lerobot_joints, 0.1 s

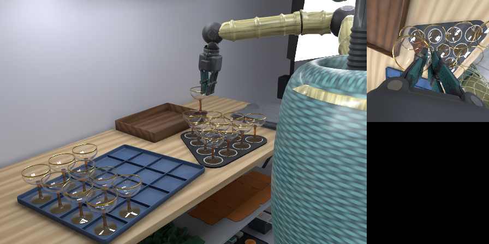R joints 129 56 54 100 -73 -78 -62, 763 -373 232, 12 2 -99, -98 -15 -12, 11. Torso joints 565. Camera -215 770 631, 66 -67 -34, -72 -69 -3
{"j1.pos": 129.3, "j2.pos": 55.6, "j3.pos": 53.6, "j4.pos": 100.0, "j5.pos": -72.9, "j6.pos": -78.1, "j7.pos": -61.9, "grip.pos": 10, "t1.pos": 565.5}

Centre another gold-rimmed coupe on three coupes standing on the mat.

{"j1.pos": 128.3, "j2.pos": 56.1, "j3.pos": 53.9, "j4.pos": 100.6, "j5.pos": -73.7, "j6.pos": -77.4, "j7.pos": -61.5, "grip.pos": 0, "t1.pos": 565.8}
